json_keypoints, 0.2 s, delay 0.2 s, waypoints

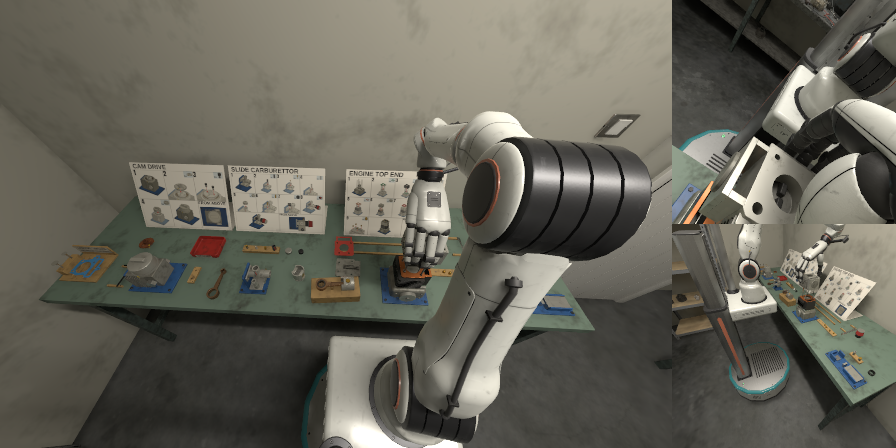R 423 -77 1086, -1 2 -100, -100 0 1, 109, tips 22 2 177, 30 133 178, 6 132 178, -18 128 172, -40 146 147. Base. Head 3 49. Camera 19 160 1634, 65 3 -76, 5 -100 0
{"arm": {"points": [424.9, -78.9, 1205.6, 487.8, -77.0, 1084.7, 358.6, -76.6, 1086.5], "thumb": [22.4, 2.2, 177.2], "index": [29.5, 133.3, 178.3], "middle": [5.9, 132.2, 178.1], "ring": [-17.8, 127.7, 172.3], "little": [-40.1, 145.5, 146.7]}, "base": [0.0, 0.0, 0.000], "head": [0.053, 0.862]}

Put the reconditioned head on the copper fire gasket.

{"arm": {"points": [422.8, -79.7, 1193.3, 480.5, -78.2, 1073.4, 365.5, -77.2, 1073.2], "thumb": [23.2, 31.3, 177.2], "index": [27.6, 115.2, 179.4], "middle": [7.0, 122.3, 177.6], "ring": [-17.7, 127.7, 172.3], "little": [-40.1, 145.8, 147.0]}, "base": [-0.2, 0.5, 0.000]}
